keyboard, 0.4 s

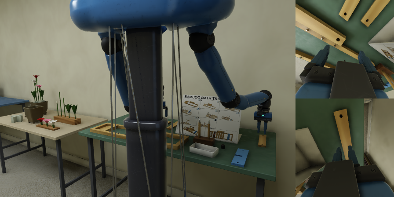R 706 434 1232, 1 100 2, 85 0 -52, 23. L 72 390 1439, 0 100 0, 99 0 -15, 94. Base. Camera 1306, 0 17 99, 100 2 0

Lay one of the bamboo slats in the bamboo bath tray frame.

R> d11 f9 w5 k1 j1 z34
